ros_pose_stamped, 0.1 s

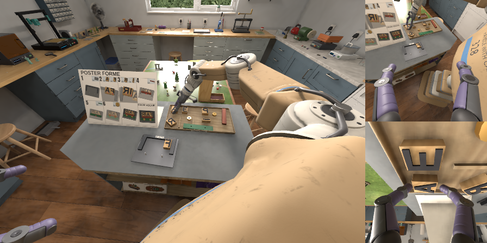R 557 -420 27, 37 31 -88, -64 77 0, 59, tips 0 -38 146, 0 37 147. L 262 86 346, 13 -77 -63, -95 -28 16, 126, tips 0 75 146, 0 -74 147. Base. Head -42 47. Camera 80 -54 546, 51 -46 -73, -67 -74 0
right_pose: {position: {x: 0.5569, y: -0.4197, z: 0.0272}, orientation: {x: -0.329, y: 0.911, z: 0.086, w: 0.233}}
right_gripper: {position: 0.0589}
right_thumb: {thumb_x: 0.0000, thumb_y: -0.0381, thumb_z: 0.1460}
right_index: {index_x: 0.0000, index_y: 0.0374, index_z: 0.1469}
left_pose: {position: {x: 0.2619, y: 0.0864, z: 0.3463}, orientation: {x: 0.744, y: -0.512, z: 0.297, w: 0.310}}
left_gripper: {position: 0.1261}
left_thumb: {thumb_x: 0.0000, thumb_y: 0.0746, thumb_z: 0.1460}
left_index: {index_x: 0.0000, index_y: -0.0741, index_z: 0.1465}
base: {forward: 0.0000, left: 0.0000, turn_left: 0.000}
head: {pan: -0.733, tilt: 0.816}

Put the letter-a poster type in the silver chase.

right_pose: {position: {x: 0.5570, y: -0.4198, z: 0.0273}, orientation: {x: -0.329, y: 0.911, z: 0.085, w: 0.233}}
right_gripper: {position: 0.0522}
right_thumb: {thumb_x: 0.0000, thumb_y: -0.0331, thumb_z: 0.1460}
right_index: {index_x: 0.0000, index_y: 0.0324, index_z: 0.1469}
left_pose: {position: {x: 0.2620, y: 0.0863, z: 0.3463}, orientation: {x: 0.744, y: -0.512, z: 0.298, w: 0.310}}
base: {forward: 0.0001, left: 0.0001, turn_left: 0.000}
